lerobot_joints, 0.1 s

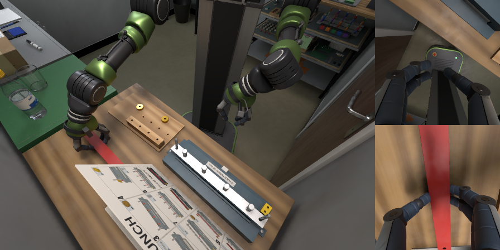R joints 9 3 78 -14 -42 -158, 534 -309 25, 0 0 -100, -92 40 0, 29, tips 0 -19 144, 12 27 146, -12 27 146. L joints -6 -23 115 39 -85 99, 320 127 104, 0 0 -100, 7 -100 0, 22, tips 0 20 145, 12 -19 147, -12 -19 147. Torso joints 811. Base. Camera 733 97 604, -55 -17 -82, -33 95 2
{"right_j1.pos": 8.6, "right_j2.pos": 3.2, "right_j3.pos": 77.6, "right_j4.pos": -14.4, "right_j5.pos": -42.4, "right_j6.pos": -158.0, "right_grip.pos": 23, "right_thumb_x.pos": 0.0, "right_thumb_y.pos": -19.0, "right_thumb_z.pos": 143.7, "right_index_x.pos": 11.5, "right_index_y.pos": 26.8, "right_index_z.pos": 146.3, "right_middle_x.pos": -11.5, "right_middle_y.pos": 26.7, "right_middle_z.pos": 146.4, "left_j1.pos": -5.7, "left_j2.pos": -22.8, "left_j3.pos": 114.8, "left_j4.pos": 39.5, "left_j5.pos": -85.1, "left_j6.pos": 98.7, "left_grip.pos": 17, "left_thumb_x.pos": 0.0, "left_thumb_y.pos": 19.8, "left_thumb_z.pos": 145.4, "left_index_x.pos": 11.5, "left_index_y.pos": -19.5, "left_index_z.pos": 147.0, "left_middle_x.pos": -11.5, "left_middle_y.pos": -19.0, "left_middle_z.pos": 146.8, "t1.pos": 811.4, "forward.pos": 0.0, "left.pos": 0.0, "turn_left.pos": 0.0}

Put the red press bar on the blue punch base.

{"right_j1.pos": 8.3, "right_j2.pos": 0.1, "right_j3.pos": 86.8, "right_j4.pos": -13.2, "right_j5.pos": -48.2, "right_j6.pos": -159.7, "right_grip.pos": 11, "right_thumb_x.pos": 0.0, "right_thumb_y.pos": 20.1, "right_thumb_z.pos": 117.3, "right_index_x.pos": 11.5, "right_index_y.pos": -11.1, "right_index_z.pos": 129.3, "right_middle_x.pos": -11.5, "right_middle_y.pos": -12.3, "right_middle_z.pos": 128.5, "left_j1.pos": -5.6, "left_j2.pos": -22.9, "left_j3.pos": 114.9, "left_j4.pos": 39.5, "left_j5.pos": -85.0, "left_j6.pos": 98.6, "left_grip.pos": 18, "left_thumb_x.pos": 0.0, "left_thumb_y.pos": 19.5, "left_thumb_z.pos": 145.3, "left_index_x.pos": 11.5, "left_index_y.pos": -19.6, "left_index_z.pos": 147.0, "left_middle_x.pos": -11.5, "left_middle_y.pos": -20.0, "left_middle_z.pos": 146.8, "t1.pos": 811.7, "forward.pos": 0.0, "left.pos": 0.2, "turn_left.pos": 0.0}
